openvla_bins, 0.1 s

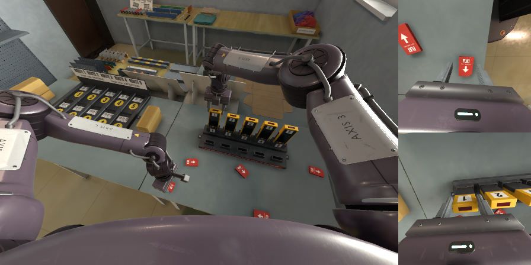R 83 -110 712, 1 57 82, 96 22 -16, 57. L -131 228 640, 0 58 81, -37 75 -54, 58. Base. Head 0 54. Camera 1550, 0 -58 -81

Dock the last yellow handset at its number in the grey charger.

128 129 130 128 128 128 111 128 128 128 128 128 128 133 128 128 128 128 128
